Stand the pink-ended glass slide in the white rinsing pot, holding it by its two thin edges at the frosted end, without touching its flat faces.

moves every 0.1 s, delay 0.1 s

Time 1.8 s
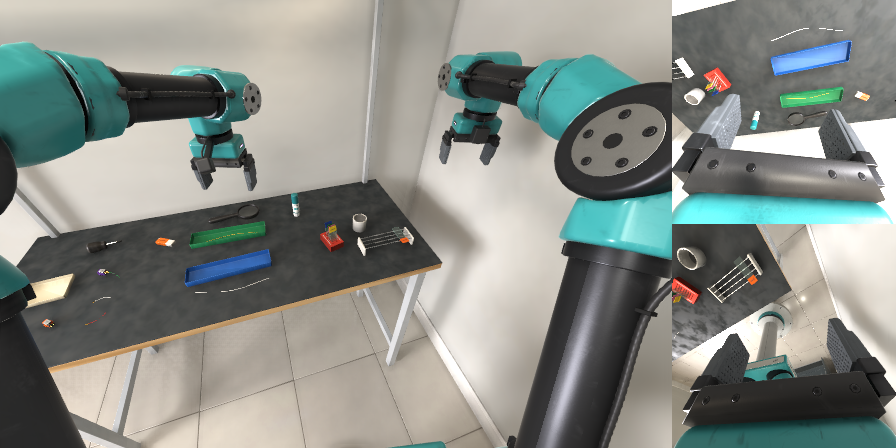C541 R581588408500600500600500494094 L438590381500600499400500505094

hold
L502501501499502500500
L504503502498506500500
L508506505497513501500
L512510509495520501500
L516512512494524502500
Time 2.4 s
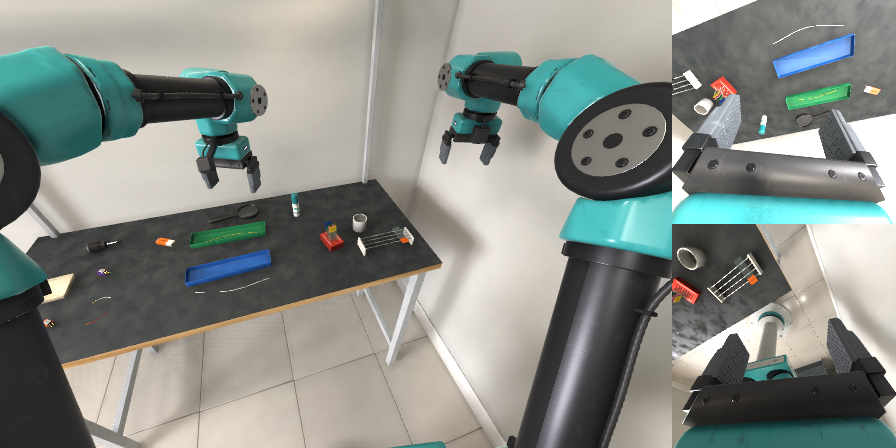C541 R581588408500600500600500494094 L441592383499600494403500525094

L517513512493526503500
L518514513493527503500
L518514514494527504500
L519513513495527505500
L519514513495527505500
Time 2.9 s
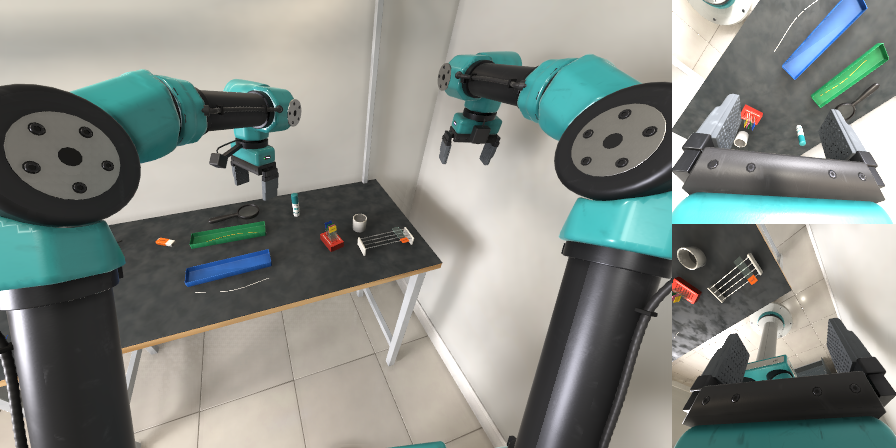C541 R581588408500600500600500494094 L451599390487598486428500569094

L518515514495526506500
L519516514496527507500
L519516514497527507500
L519516514497527507500
L520516514498527507500
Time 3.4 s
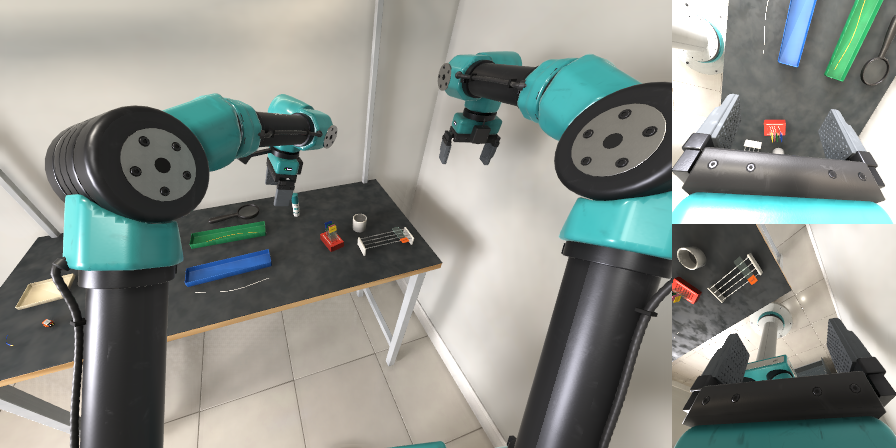C541 R581588408500600500600500494094 L462608398468594490471501596094

L519516514499526507500
L520517514500526508500
L520519514501528508500
L520519513502528507500
L519519512502527507500
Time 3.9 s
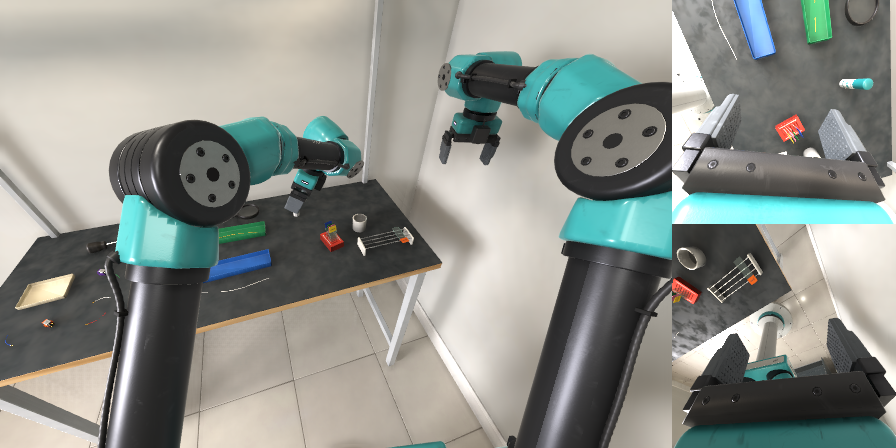C541 R581588408500600500600500494094 L472617406455589510522500597094

L519521512503527507500
L519520511504527506500
L519521510504527506500
L518522510505527506500
L516522509506525505500
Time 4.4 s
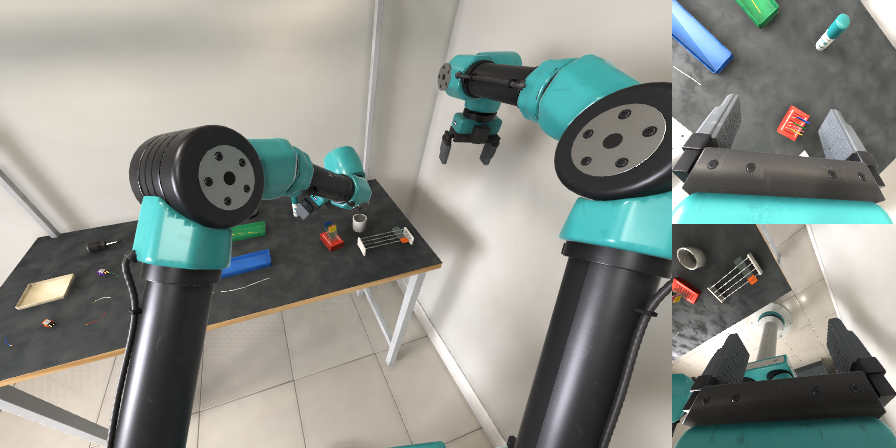C541 R581588408500600500600500494094 L483629412457581539568501574094

L514522507505523504500
L511519505504517502500
L507512503502508500500
L504507502
hold
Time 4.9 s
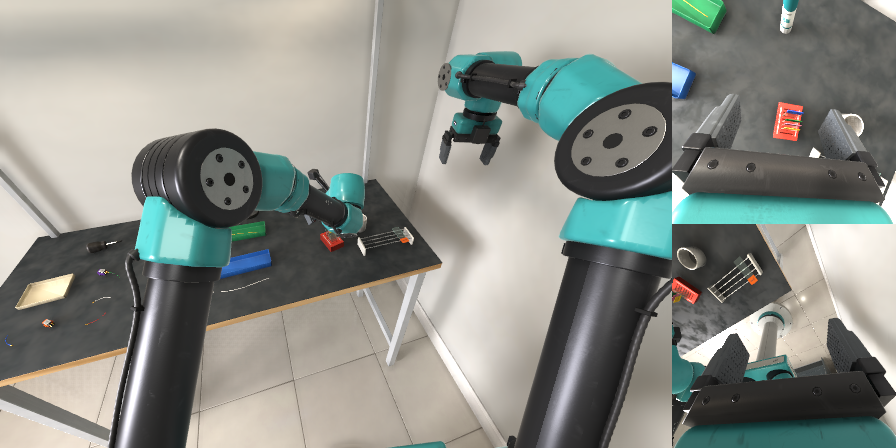C541 R581588408500600500600500494094 L488637414465577553584500554094

hold
L500500500500500500463
L501502501
L504505503501501500500
L507510505
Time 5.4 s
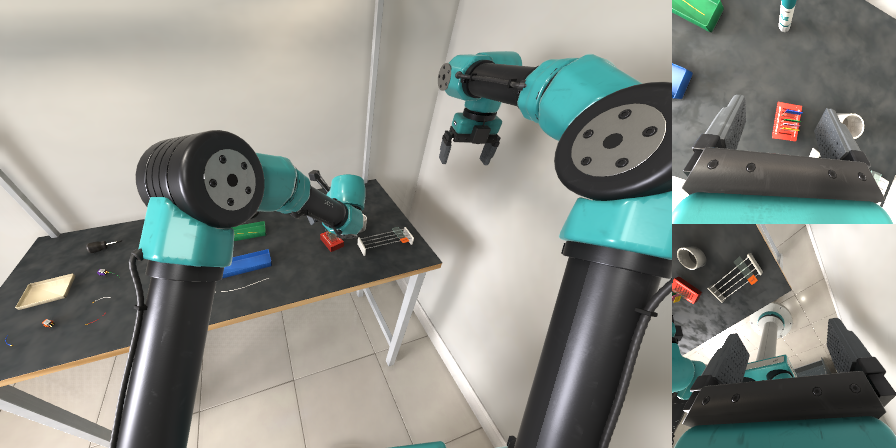C541 R581588408500600500600500494094 L489639415466577554584500554074

L509514506500501500500
L509516506500502500500
L506515504
L503513502
L501508500
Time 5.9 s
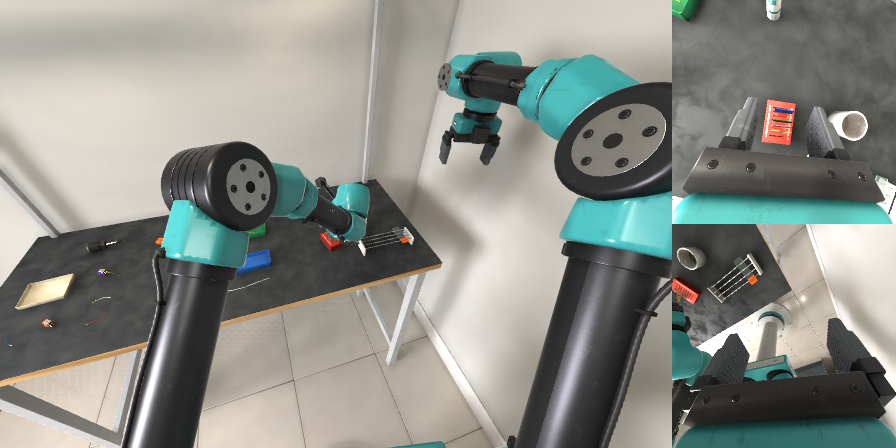C541 R581588408500600500600500494094 L493646417467577555585500552057

hold
hold
hold
L500501501500500500466
hold
hold
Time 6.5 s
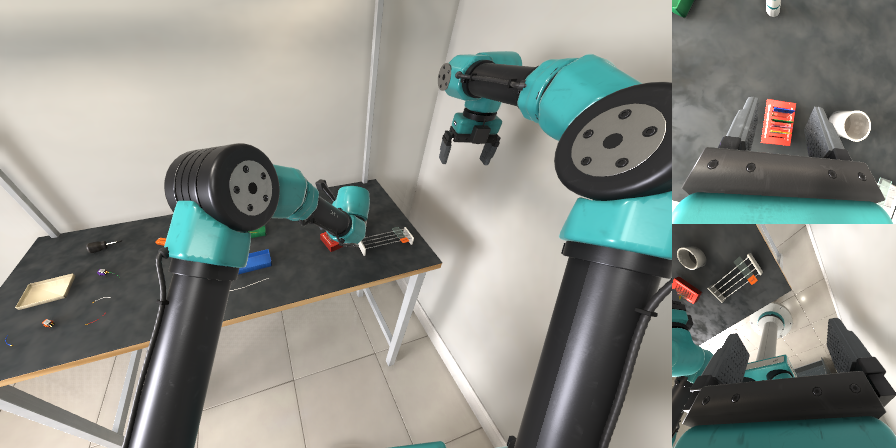C541 R581588408500600500600500494094 L493647417467577555585500552049

hold
hold
hold
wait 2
L500496501500500500497
L499491501
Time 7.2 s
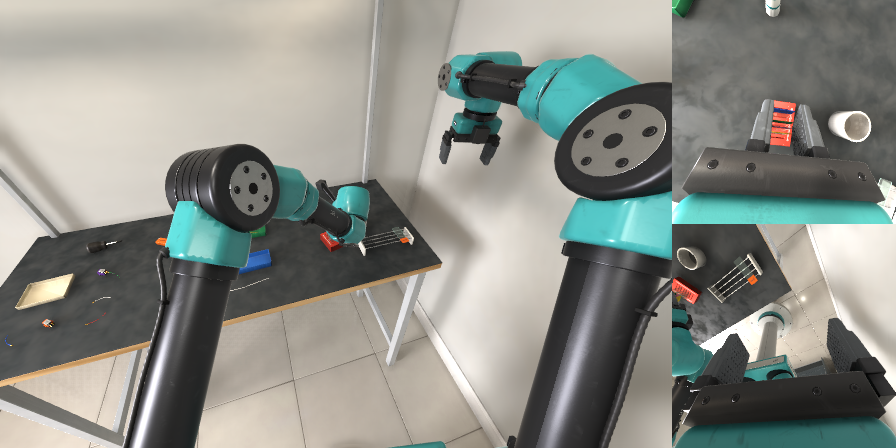C541 R581588408500600500600500494094 L492647417467577555585500552025

L499488502
L499485503
L498477504
L497471505
L497469505
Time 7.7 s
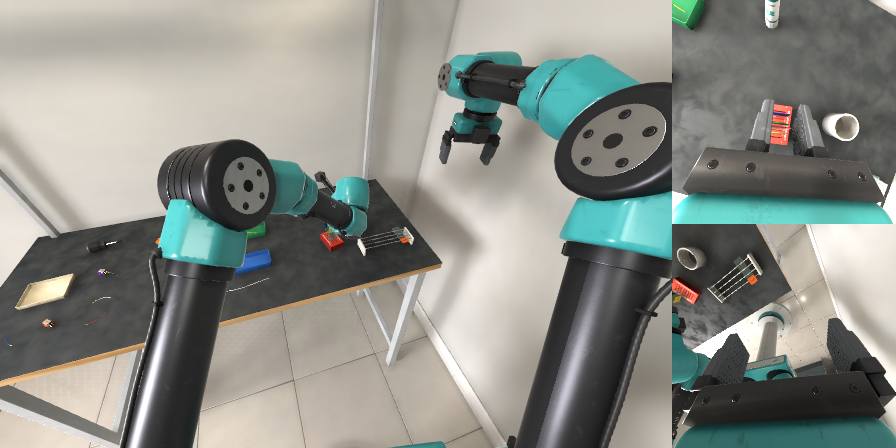C541 R581588408500600500600500494094 L492638419467577555585500552025

L497470505
L497477504
L498487502
L499494501
hold
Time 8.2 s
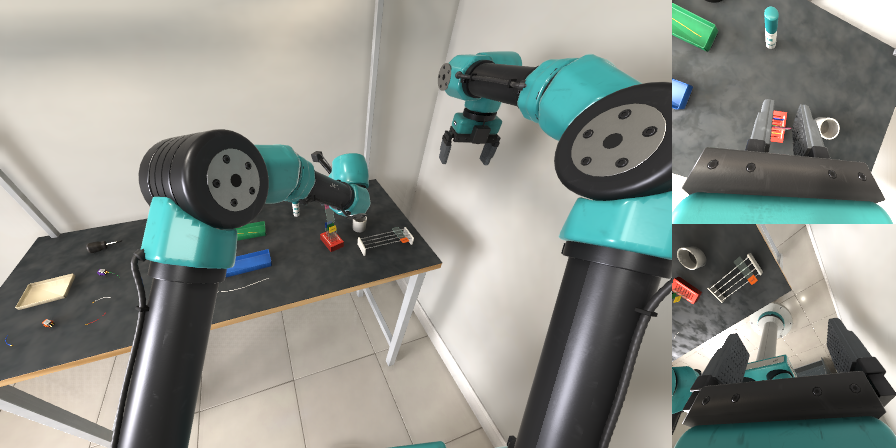C541 R581588408500600500600500494094 L490626421467577555585500552025

hold
hold
L503499502
L506499505
L512499510
L518499514
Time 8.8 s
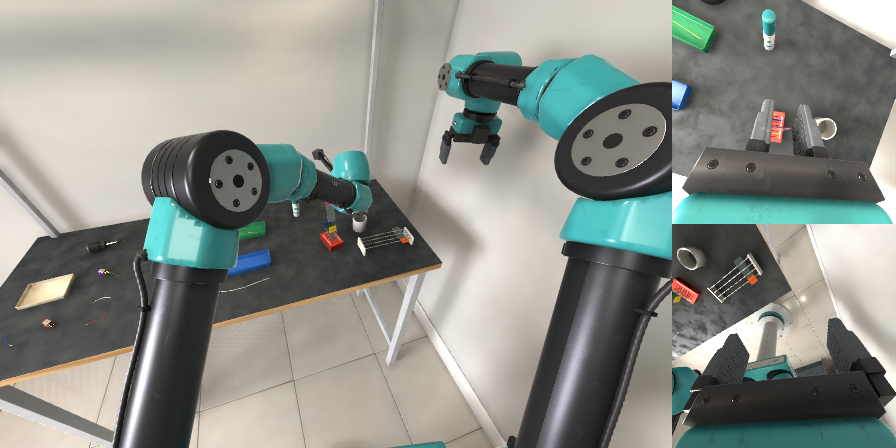C541 R581588408500600500600500494094 L492625423467577555585500552025

L525501519
L529504524
L531509526
L530511524
L524513519
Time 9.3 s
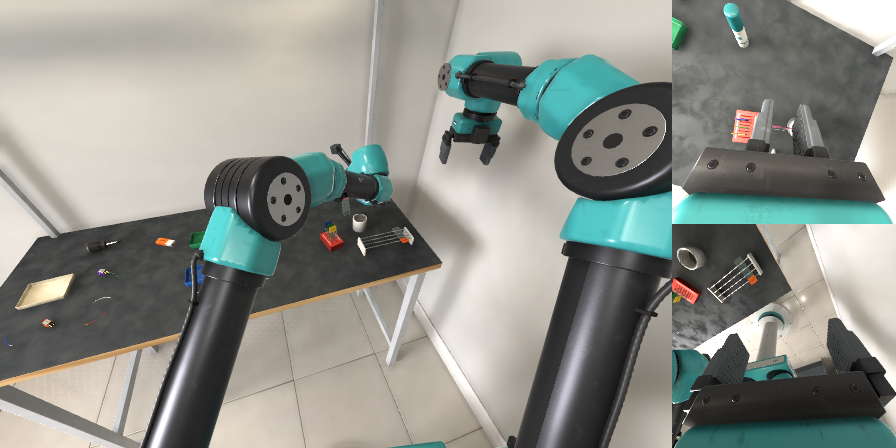C541 R581588408500600500600500494094 L507628435467577555585500552025

L518512515
L512510510
L507506506
L503502503
hold
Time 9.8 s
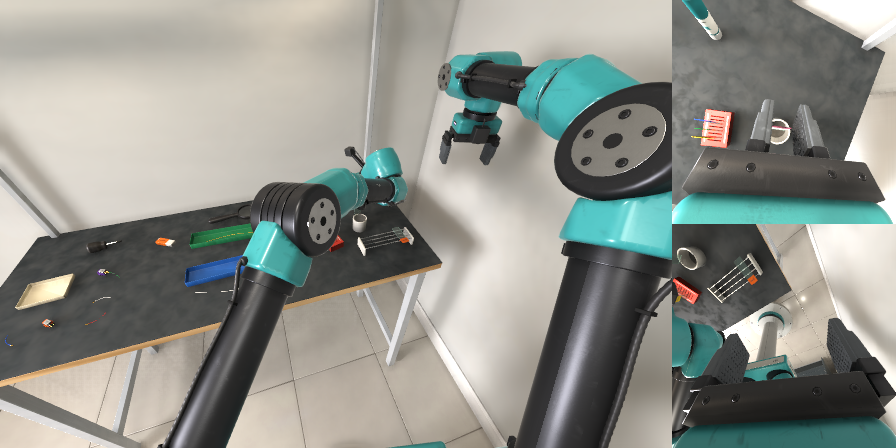C541 R581588408500600500600500494094 L514633441467577555585500552025

hold
hold
L500502500
L500506500
L501513499
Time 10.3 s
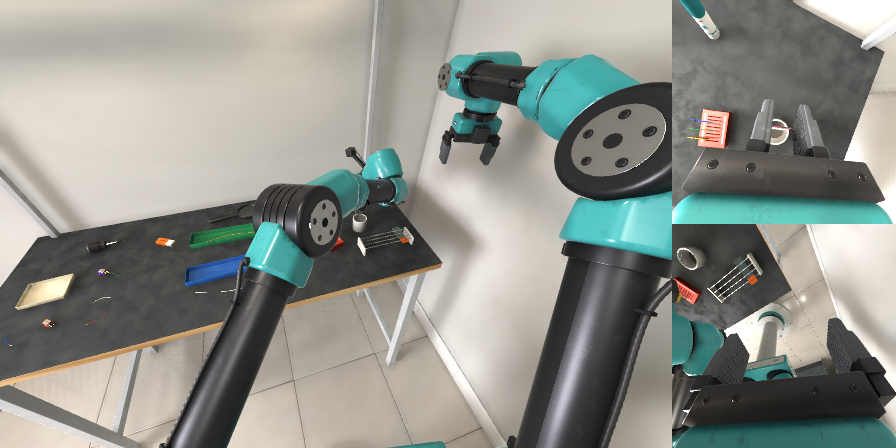C541 R581588408500600500600500494094 L515634441467577555585500552025

L501518499
L501522500
L500523501
L499520501
L499514501
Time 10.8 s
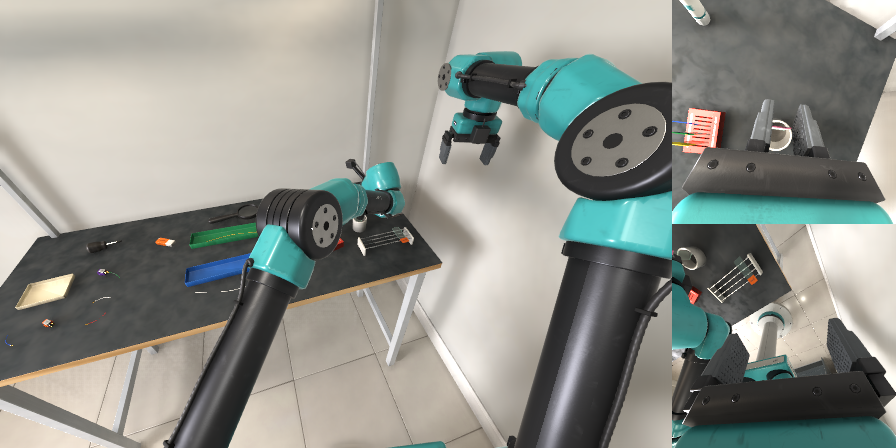C541 R581588408500600500600500494094 L515645441467577555585500552025

L500509500
L501506500
L500503500
L500501500
hold
hold
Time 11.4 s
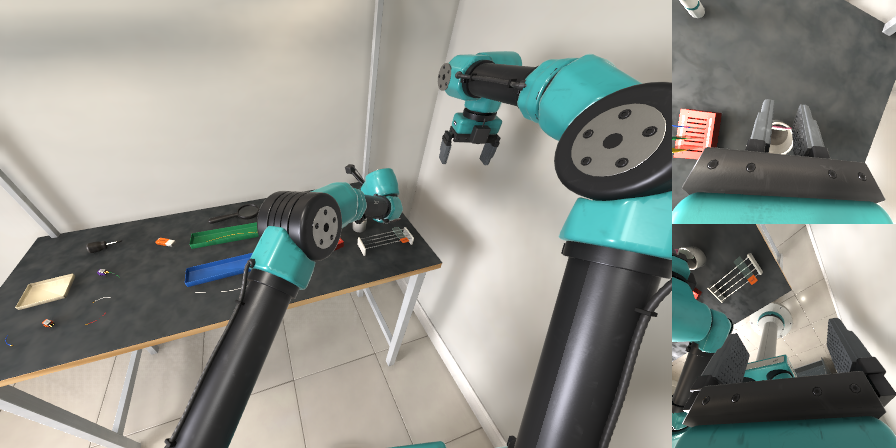C541 R581588408500600500600500494094 L515648441467577555585500552025

L500500500500500501521
hold
L500500500500500500500
hold
hold
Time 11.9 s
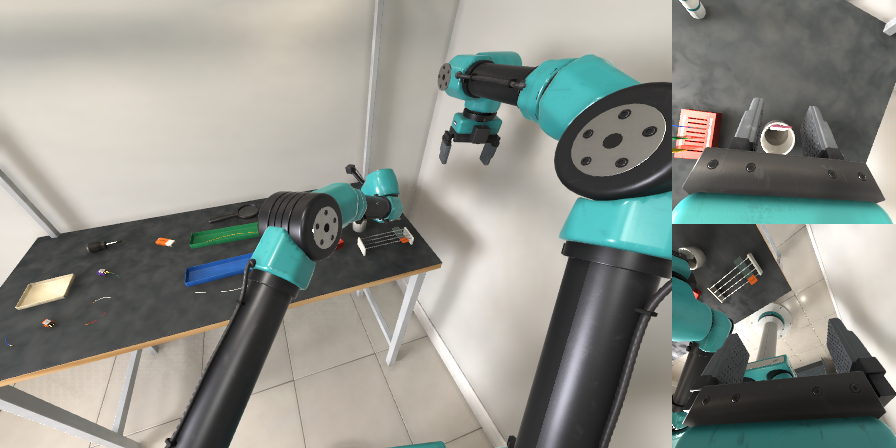C541 R581588408500600500600500494094 L515648441466576555585500552046

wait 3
L500496500
L500490500
L500482499
L499474497
L497467491
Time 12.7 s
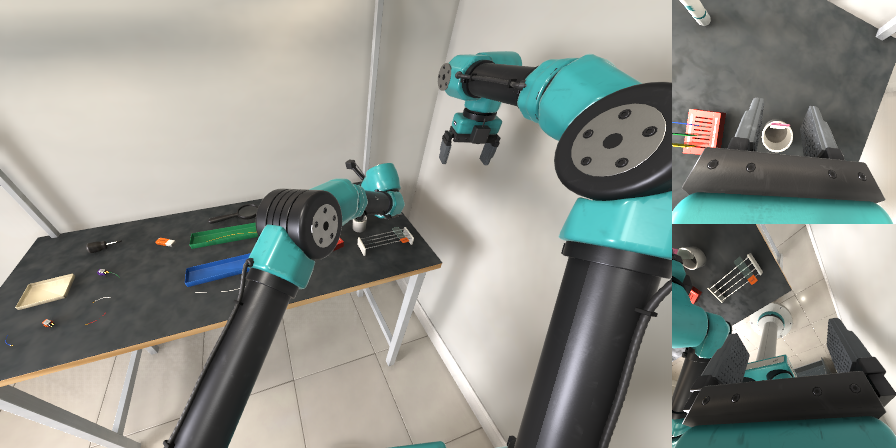C541 R581588408500600500600500494094 L515640440466576555585500552046

L495464485
L494468483
L494475484
L496484488
L497491492
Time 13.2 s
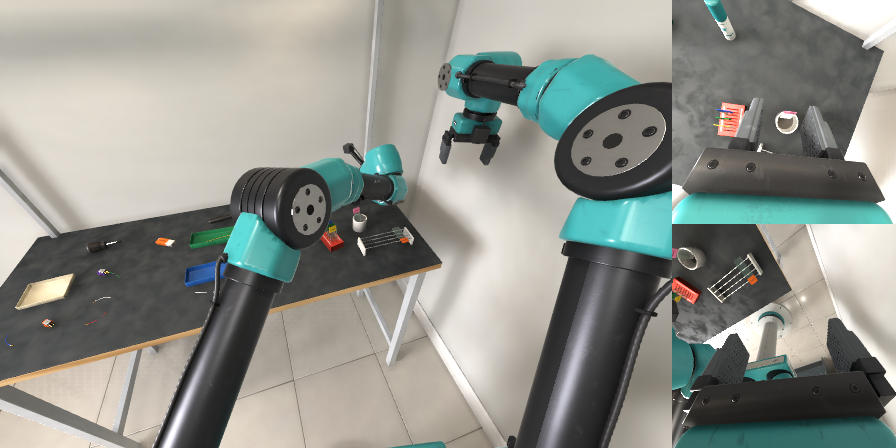C541 R581588408500600500600500494094 L512625432466576555585500552046

L498497497
hold
L500500500
hold
hold
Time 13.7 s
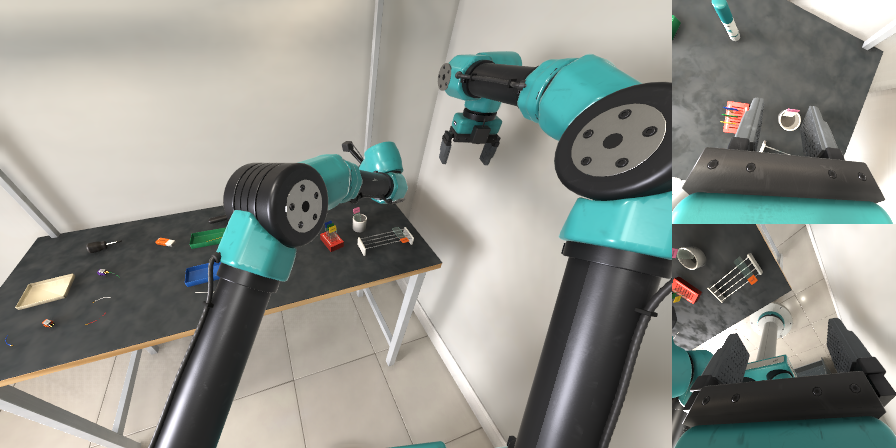C541 R581588408500600500600500494094 L511624431466576555585500552046

hold
hold
hold
hold
hold
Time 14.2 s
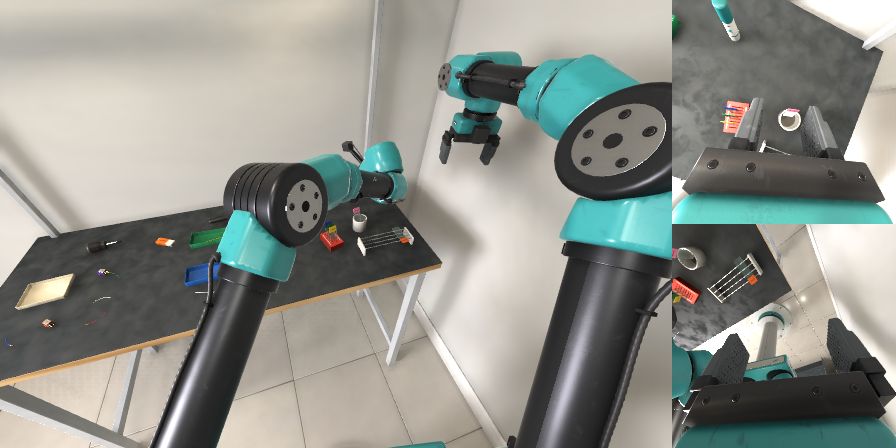C541 R581588408500600500600500494094 L511624431466576555585500552046

done
